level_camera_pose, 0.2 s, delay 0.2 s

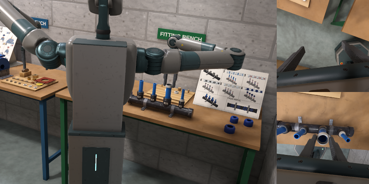R 229 533 1585, 0 100 0, 89 0 -46, 45. L -620 538 1746, 0 100 0, 100 0 6, 128. Base. Camera 717, 3 35 94, 100 -8 0
R557633646500600500589500454045 L345635687500600500600500506128 B500500500

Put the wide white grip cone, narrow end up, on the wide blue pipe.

R557644646500600500589500454034
